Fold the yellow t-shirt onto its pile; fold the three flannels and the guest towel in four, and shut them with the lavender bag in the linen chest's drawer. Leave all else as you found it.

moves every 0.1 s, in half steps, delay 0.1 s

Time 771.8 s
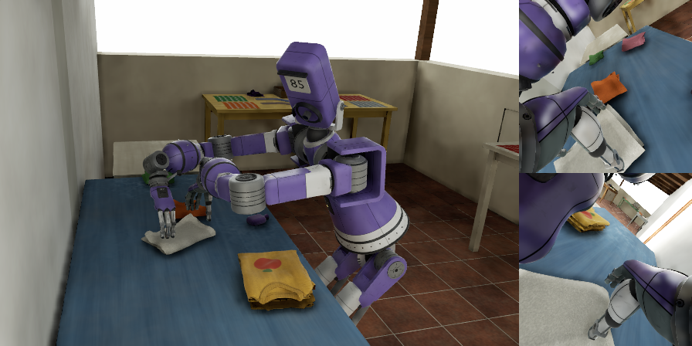C519 R430672606497600498537499407086t515497625i521598625m504598625r488599622e470624681 L457668629500600500555500417093t515507624i521399625m504399625r488398622e496614539

R498458521497518498500t501511501i500493501m500496500r500497500e506478538 L509464465503484502500t500488502i500507501m500503500r500504500
R498462525497520498500t500501499i500498500m500498500 L509466465503484502500t500497500i500502500m500501500e516480465
R498462528496520499500t500506500i500496500m500497500r500497500 L510468463503484502500t500490501i500505501m500503500r500504500e518476466
R501462532496520499500t500495499i500501499m500499500r500499500 L508468462502484504500t500503499i500499499r500502500
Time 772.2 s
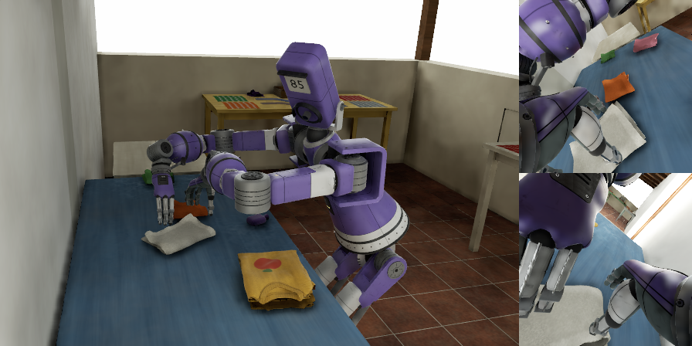C519 R429663611497600496524497403077t515502625i521594626m504595625r488596622e472620689 L459660621498600503565504424081t515499625i521404626m504401625r488402622e500610530

R501466534497520498500t500502500i500499500m500498500r500497500 L509472461502484504500t500498500i500502500r500503500
R501466542497522498500t501514500i500493501m500495500 L510472459503484502500t501488500i500508500m500505500
R502468544497524498500t500501499i500497500m500497500r500496500 L512472457503484502500t500499499i500502500r500504500
R502472547496526499500t500505500i500495500m500497500 L510474459503484502500t500501500m500501500
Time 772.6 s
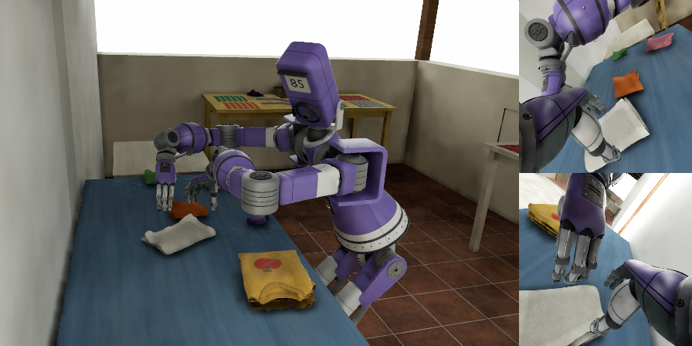C519 R430656619498600494508494400065t516510625i521589626m504590625r488593622e476617699 L461654613495600505573507432068t515491625i521410626m504406625r488406622e505608523

R502474552496526499500t499494499i500503499 L512476457501482503500t500494500i500505500m500505500r500504500
R501476556497526498500i500500499r500498500 L511478454501482503500t500501500i500499500m500501500r500502500
R503478557497526498500t500498500i500499500m500498500r500498500 L512482453501482503500t500491499i500503500m500503500r500503500
R503480560496528499500t500506500i500497500r500497500 L512484450503480502500t500504499i500500499m500502500e534490463
